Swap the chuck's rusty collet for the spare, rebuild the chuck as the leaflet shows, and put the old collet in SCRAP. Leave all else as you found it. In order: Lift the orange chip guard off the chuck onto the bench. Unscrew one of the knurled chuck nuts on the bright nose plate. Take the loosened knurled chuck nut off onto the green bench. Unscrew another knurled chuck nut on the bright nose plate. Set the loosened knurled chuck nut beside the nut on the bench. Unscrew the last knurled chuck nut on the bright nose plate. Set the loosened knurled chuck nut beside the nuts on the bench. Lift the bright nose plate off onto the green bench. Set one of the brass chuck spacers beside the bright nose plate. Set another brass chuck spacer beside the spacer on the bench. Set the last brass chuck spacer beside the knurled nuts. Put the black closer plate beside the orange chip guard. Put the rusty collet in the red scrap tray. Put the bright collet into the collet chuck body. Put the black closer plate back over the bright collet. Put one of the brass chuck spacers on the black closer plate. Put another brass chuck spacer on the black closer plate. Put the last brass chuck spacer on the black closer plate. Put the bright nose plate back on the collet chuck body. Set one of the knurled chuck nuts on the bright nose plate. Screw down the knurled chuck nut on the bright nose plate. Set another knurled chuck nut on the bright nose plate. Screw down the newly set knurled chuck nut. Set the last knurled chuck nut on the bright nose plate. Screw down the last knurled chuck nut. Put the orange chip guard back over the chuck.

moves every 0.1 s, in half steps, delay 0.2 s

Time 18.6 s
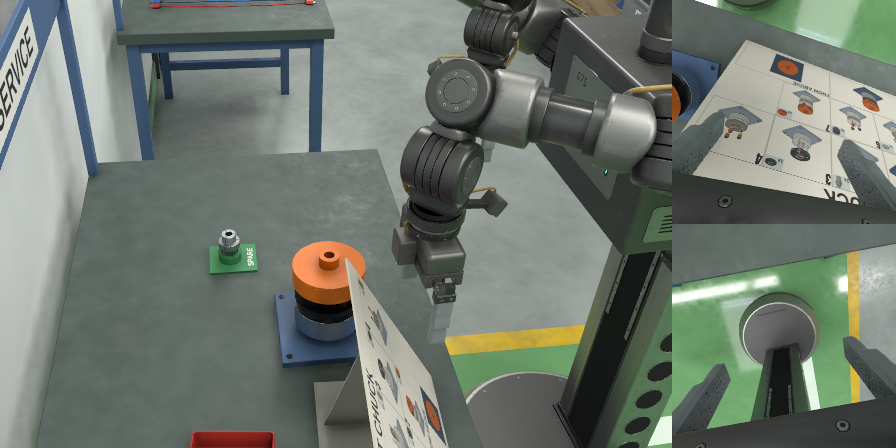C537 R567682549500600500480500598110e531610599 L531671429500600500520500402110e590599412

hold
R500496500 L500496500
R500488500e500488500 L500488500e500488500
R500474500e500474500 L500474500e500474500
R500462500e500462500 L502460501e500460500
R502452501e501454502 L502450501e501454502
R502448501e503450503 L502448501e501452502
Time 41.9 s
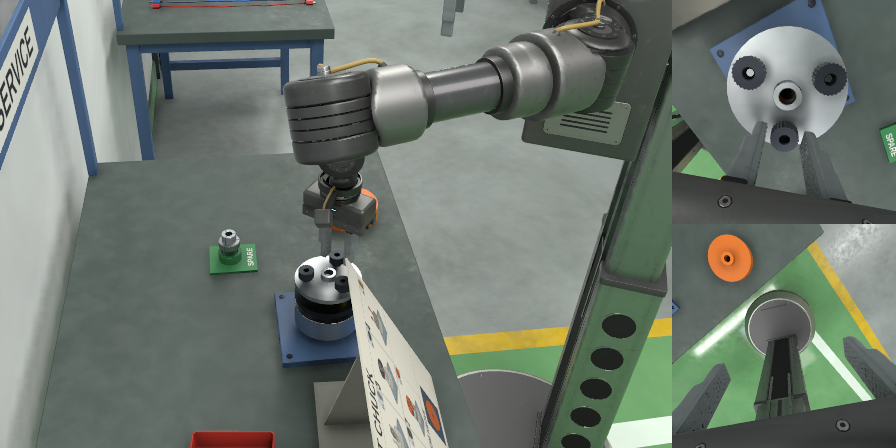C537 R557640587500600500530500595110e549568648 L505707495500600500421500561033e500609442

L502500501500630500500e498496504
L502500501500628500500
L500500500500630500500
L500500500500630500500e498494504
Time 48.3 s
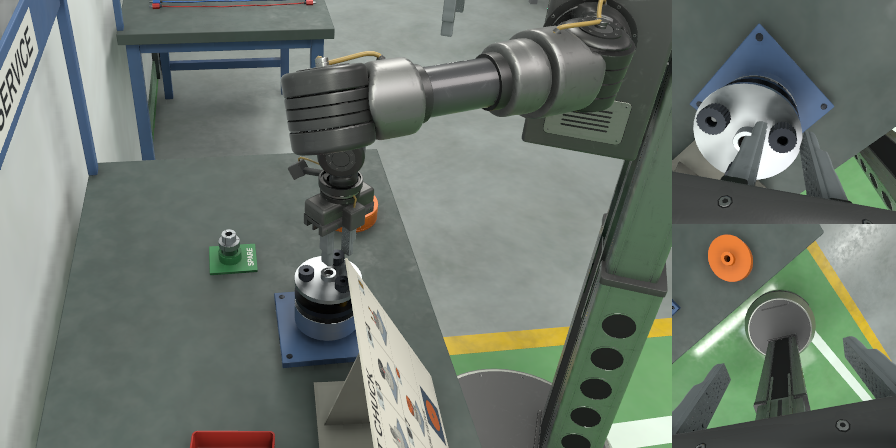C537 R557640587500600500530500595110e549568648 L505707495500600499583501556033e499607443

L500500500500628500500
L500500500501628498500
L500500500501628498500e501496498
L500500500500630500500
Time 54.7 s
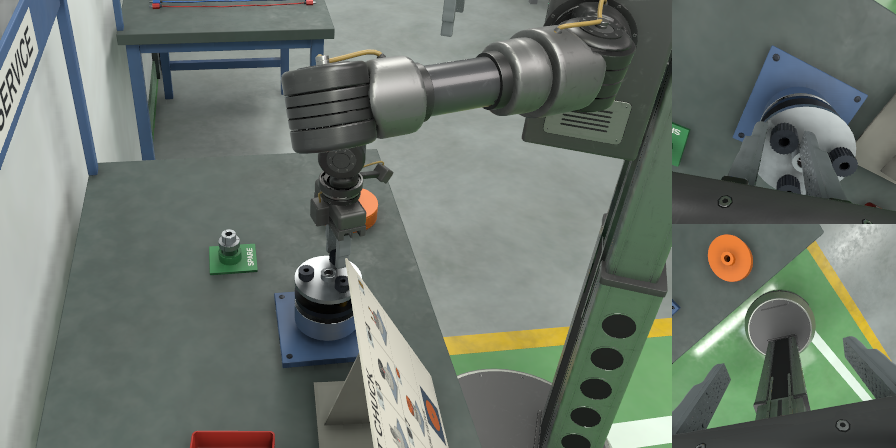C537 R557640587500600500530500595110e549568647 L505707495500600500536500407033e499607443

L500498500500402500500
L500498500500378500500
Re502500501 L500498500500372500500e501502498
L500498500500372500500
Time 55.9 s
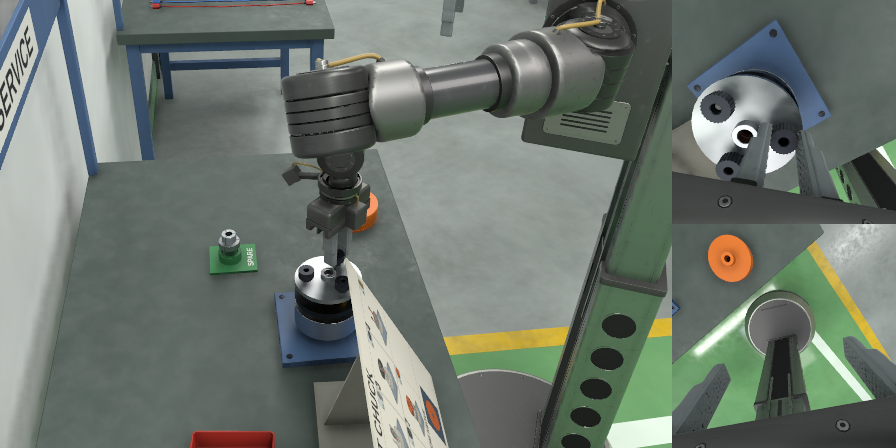C537 R557640587500600500530500595110e549568648 L505707495500600500561500579024e499608443

L502498501500370500500
L502498501500372500500
Re500500500 L502498501500370500500e501502498
L502498501500372500500
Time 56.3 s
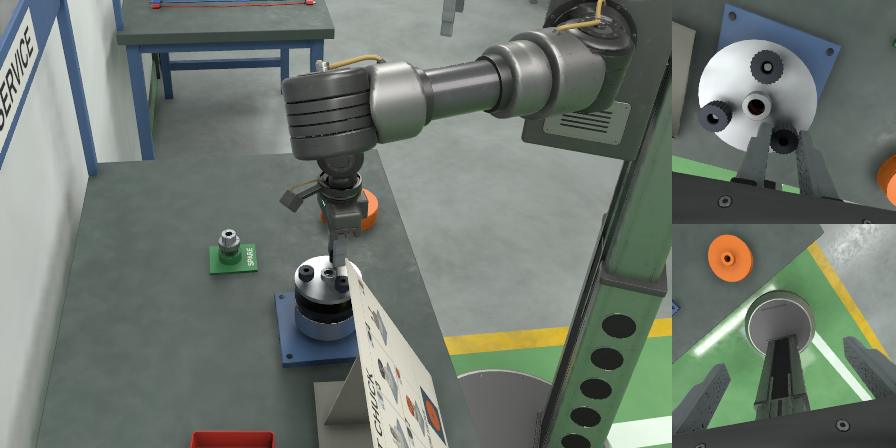C537 R557640587500600500530500595110e549568648 L505707495500600500466500594024e499608442

L502498501500370500500
Re500500500 L501498503500370500500e500502500
L501498503500370500500
L501498503500370500500
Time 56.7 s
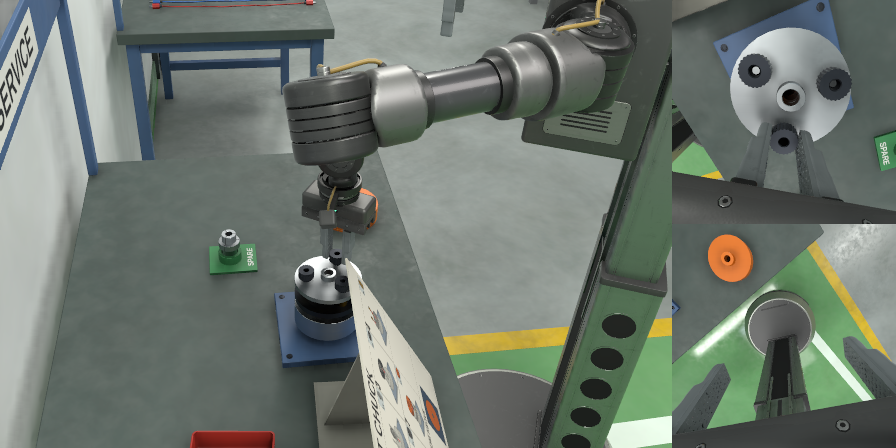C537 R557640587500600500530500595110e549568648 L505707495500600500410500544024e500609442

L501498503500372500500e500502500
L501498503500372500500
L501498503500380500515
L501498503500422500509
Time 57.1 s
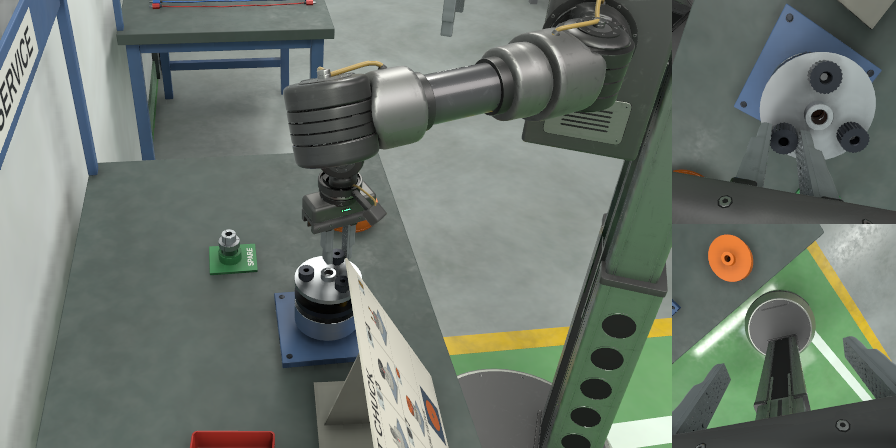C537 R557640586500600500530500595110e549568648 L505707495500600500415500447024e500610441

L500500500500478500500
L501500498500546500500e498494504
L501500498500596500500
L500500500500624500500
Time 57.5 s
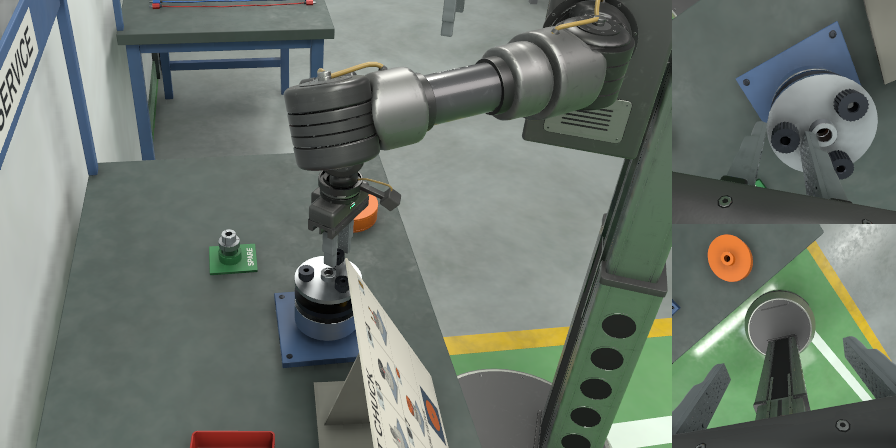C537 R557640587500600500530500595110e549568647 L505707495500600500443500418033e500610441

L500500500500628500500e498496504
L500500500500630500500
L500500500500630500500
L500500500500630500500e498496504
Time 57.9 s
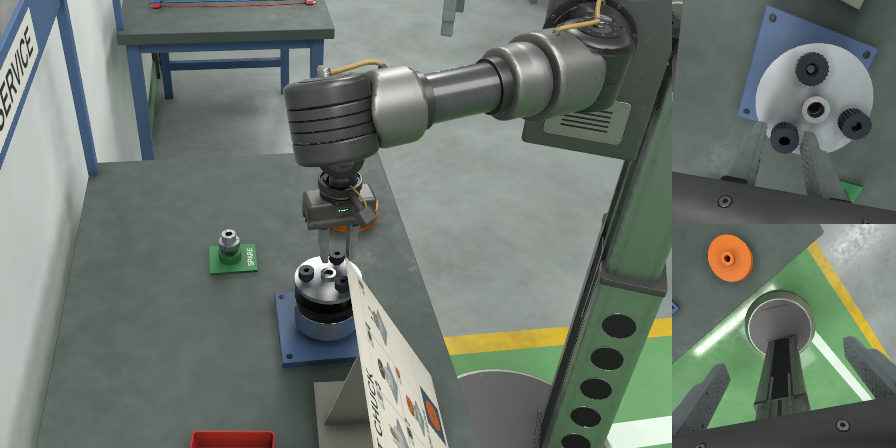C537 R557640587500600500530500595110e549568648 L505707495500600500403500476033e500610441

L500500500500628500500
L500500500500628500500
L500500500500628500500e497492505
L500500500500628500500
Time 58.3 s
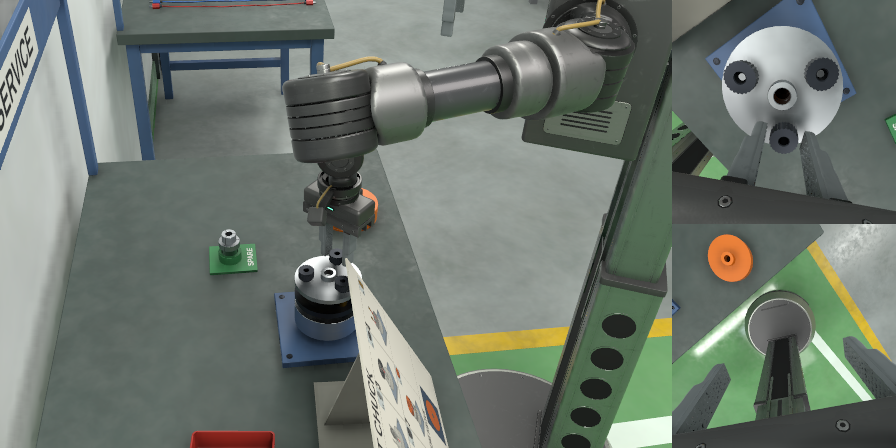C537 R557640587500600500530500595110e549568648 L505707495501600500421501561033e499609442

L500498500502628501500
L502500501502628501500
L500500500500628500500e498496504
L500500500500630500500
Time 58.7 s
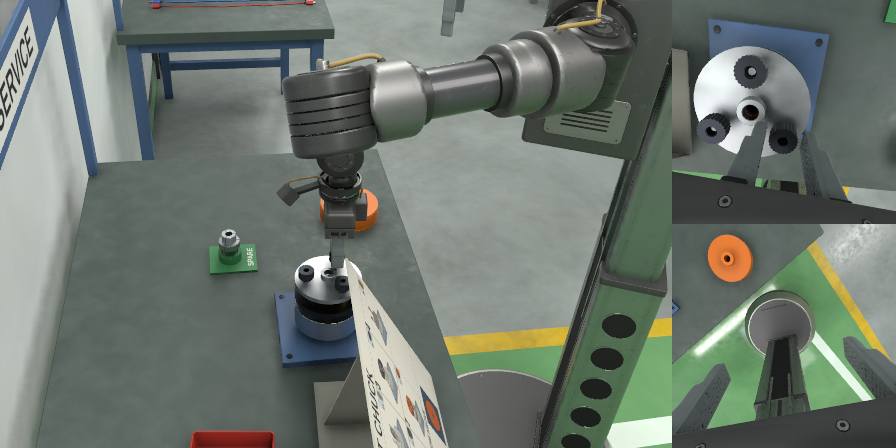C537 R557640587500600500530500595110e549568648 L505707495500600500497500600033e499608442

L500500500500630500500
L502500501500630500500e499496502
L500500500500630500500
L500500500500630500500
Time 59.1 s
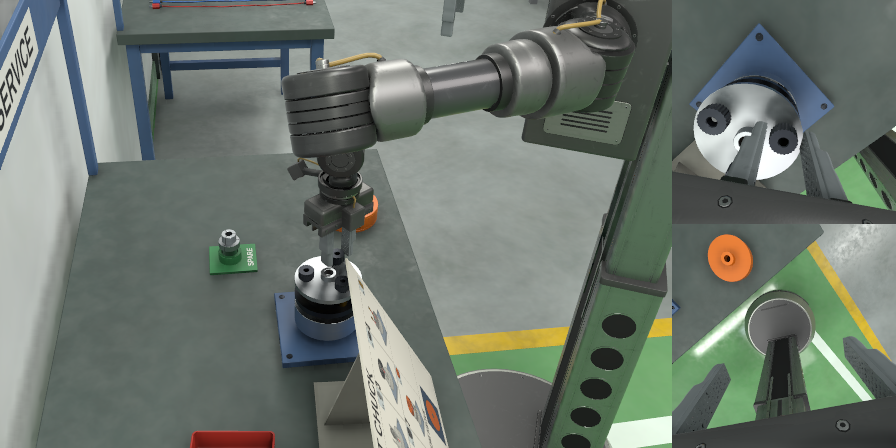C537 R557640587500600500530500595110e549568647 L505707495500600500583500556033e499608443

L500500500500628500500e499494502
L500500500500628500500
L500498500500628500500
L500500500500628500500e500496500
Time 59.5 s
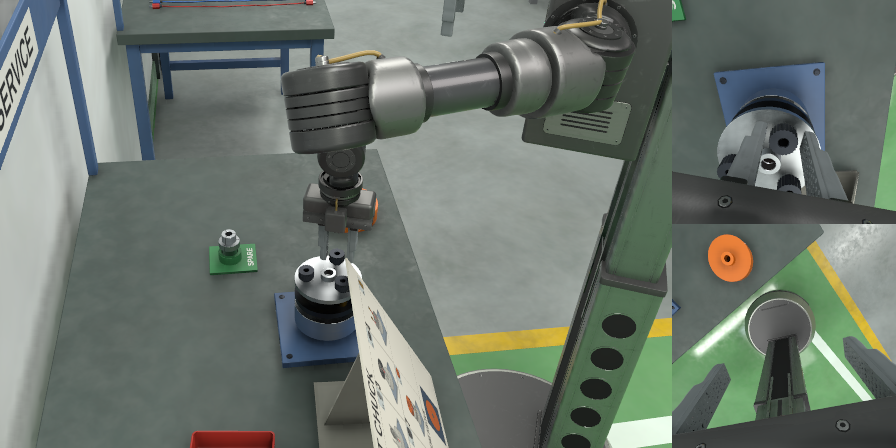C537 R557640587500600500530500595110e549568648 L505707495500600500598500482033e499607443

L500500500500622500484
L500500500500578500500
L500500500501522498500
L500500500501454498500
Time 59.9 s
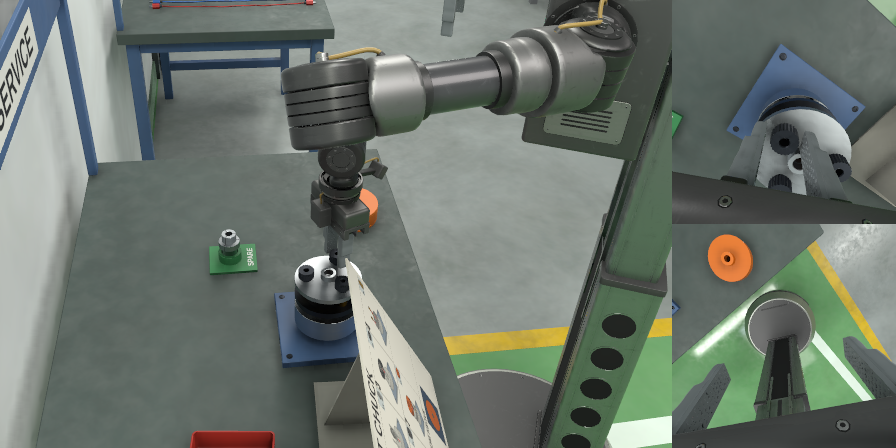C537 R557640587500600500530500595110e549568648 L505707495499600500542500409033e499606444

L500500500500402500500e500498500
L500500500500376500500
L500500500500372500500
L500498500500372500500
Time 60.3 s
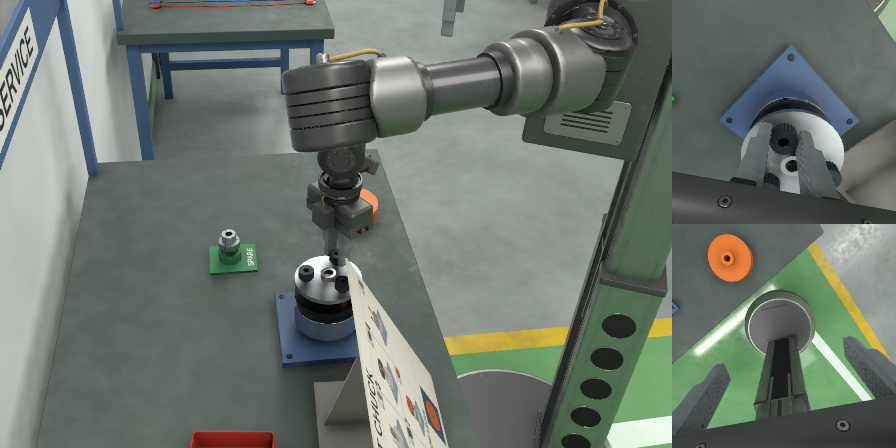C537 R557640587500600500530500595110e549568648 L505707495500600500565500424025e499606443

L500498500500370500500e500498500
L500498500500370500500
L500498500500372500500
L502496501500370500500
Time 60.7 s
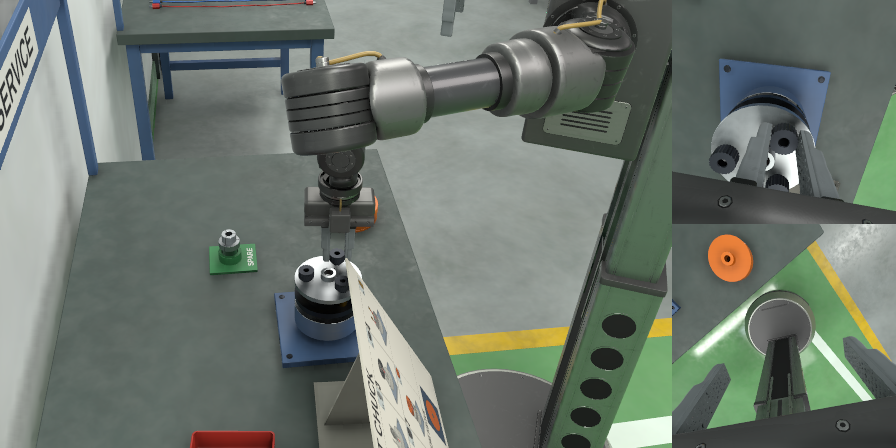C537 R557640587500600500530500595110e549568648 L505707495500600500599500513025e499607443

Re500502500 L502496501500370500500e499498502
L502496501500372500500
L502494501500372500500
L502494501500372500500
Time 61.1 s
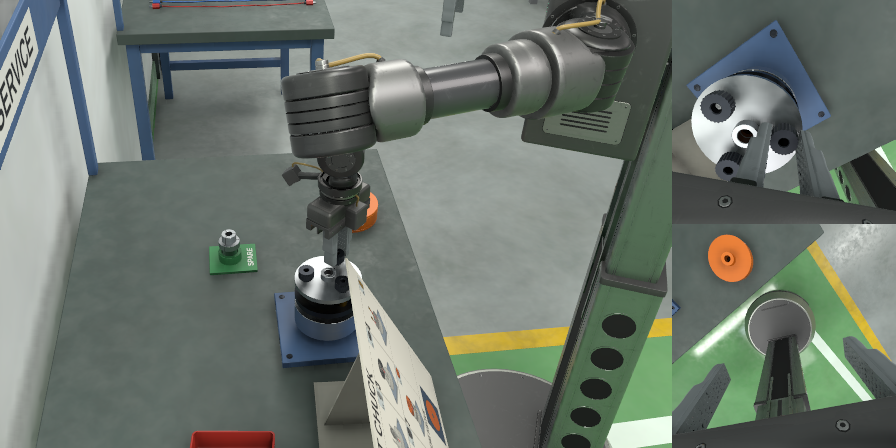C537 R557640587500600500530500595110e549568648 L505707495500600500561500579025e499608442

Re500500500 L502494501500370500500e500498500
L502494501500372500500
L502494501500370500500
Re500500500 L502494501500372500500e501498498
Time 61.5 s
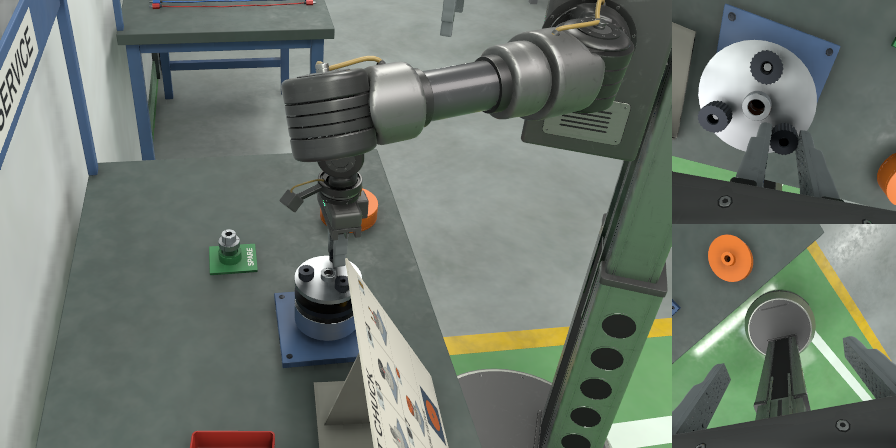C537 R557640587500600500530500595110e549568648 L505707495500600500478500597025e499608442

L502494501500370500500
L501494503500370500500
Re500500500 L501494503500370500500e501498498
L501494503500372500500
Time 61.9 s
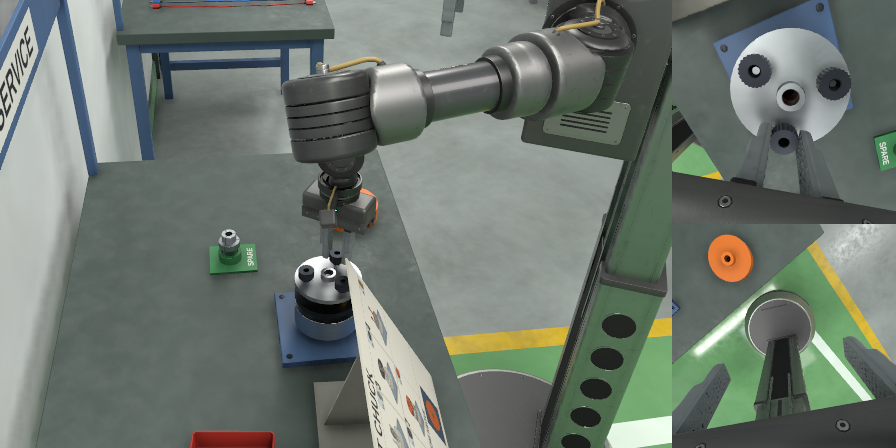C537 R557640587500600500530500595110e549568648 L505707495500600500406500533025e499609442

L501494503500372500500
Re500500500 L502496501500372500500e502500496
L502500501500378500500
L500500500500420500500
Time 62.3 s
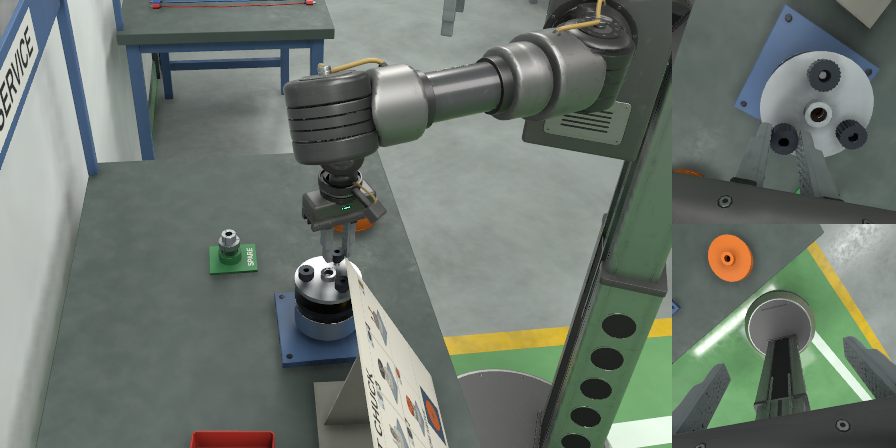C537 R557640587500600500530500595110e549568647 L505706495500600500415500447025e500609442

hold
L500500500502494501500
hold
hold
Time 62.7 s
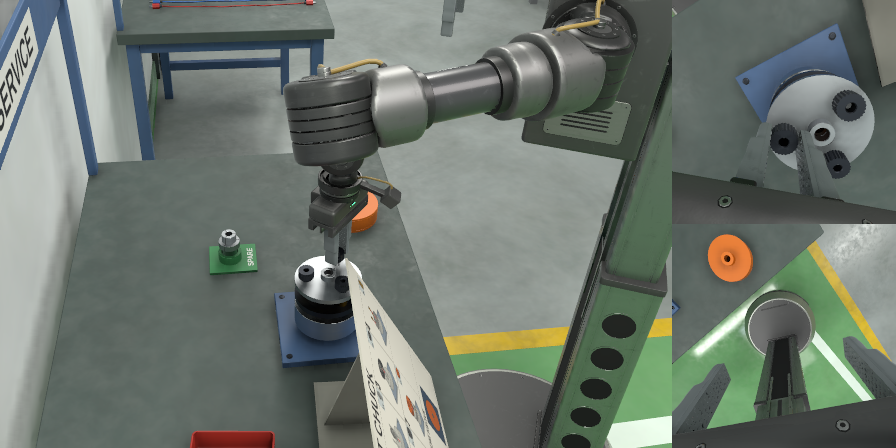C537 R557640587500600500530500595110e549568648 L505706495500600500447500415025e500609442

L500474500500506500500
L496450500500518500500
L468448498500546500500
L438468494498576499500e504468497
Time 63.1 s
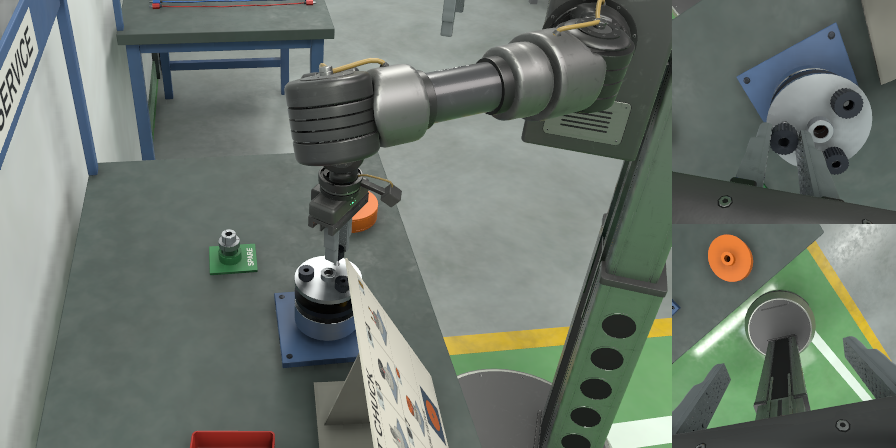C537 R557640587500600500530500595110e549568648 L505703495500600501445500416025e500609441

L415494492498592499500e499484502
L404516491500596500500e495500511
L401528489500598500500e490510520
L402532490499598502500e486510529
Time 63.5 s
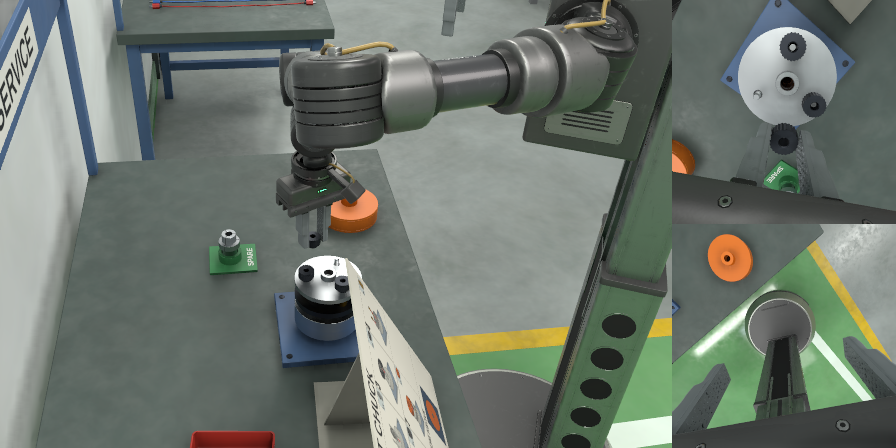C537 R557640587500600500530500595110e549568648 L492698494501600500411501454025e501603440

L407536490501598503500e484510532
L410546492501598503500e481512540
L418558491501598503500
L426572493499598502500
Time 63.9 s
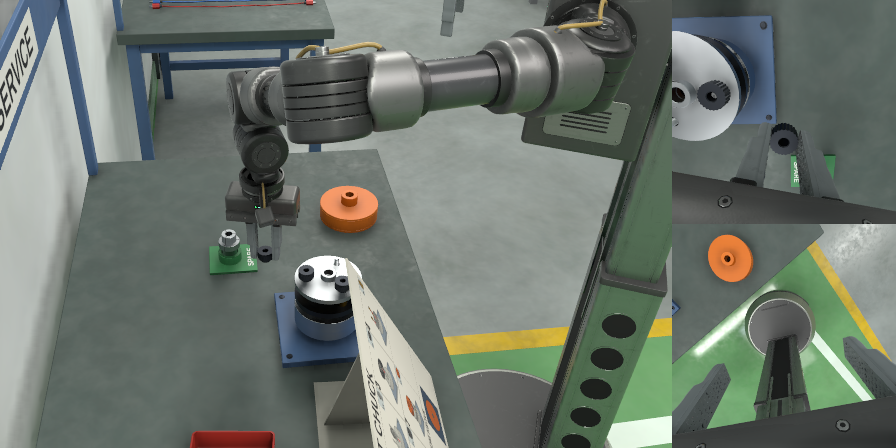C537 R557640587500600500530500595110e549568648 L473705492501600500402501519025e498605445

L441582493499598502500e483556548
L453590495501598503500e487572540
L470594497501596503500e495578533
L483590498501588503500e497570534
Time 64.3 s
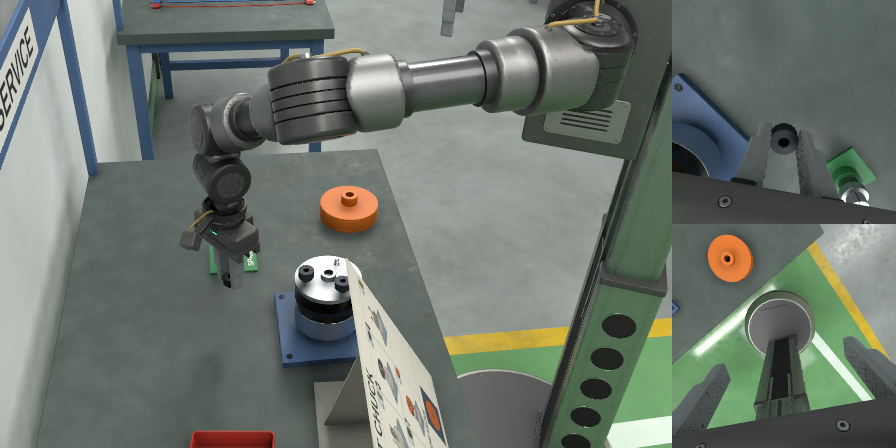C537 R557640587500600500530500595110e549568647 L459720490501600500435501576025e494611455

L494572499499564502500e499556529
L500548500499534502500e500536518
L502524501499514502500
hold
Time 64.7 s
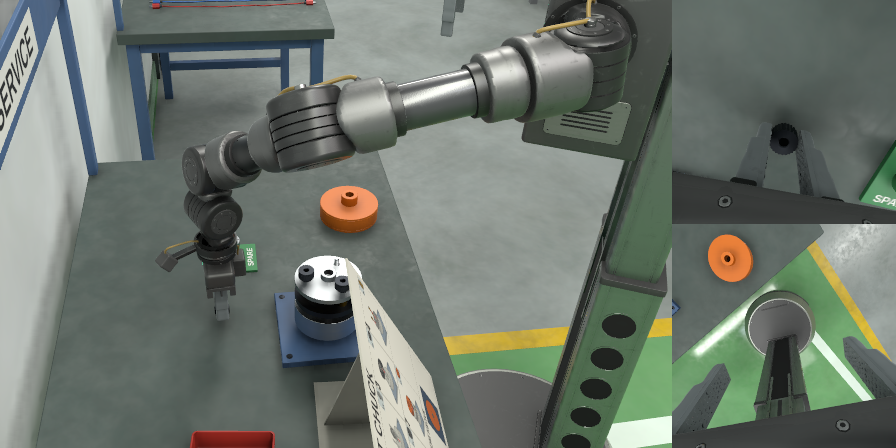C537 R557640587500600500530500595110e549568648 L455736490500600500482500598025e493625462

hold
hold
hold
L500500500501500498515
L500500500501500498511
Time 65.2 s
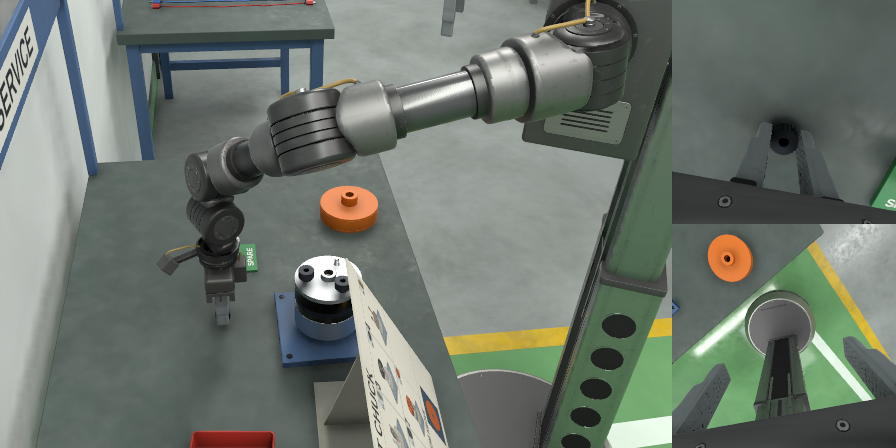C537 R557640587500600500530500595110e549568647 L456738490500600500486500599025e494627463

hold
hold
hold
hold
